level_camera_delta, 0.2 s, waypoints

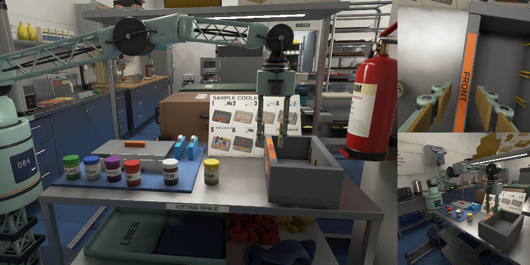R 254 286 874, 0 100 0, 98 0 -19, 50. Base. Camera 1302, 0 28 96, 100 2 0

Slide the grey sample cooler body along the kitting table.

R501526501500500500500 B500500500
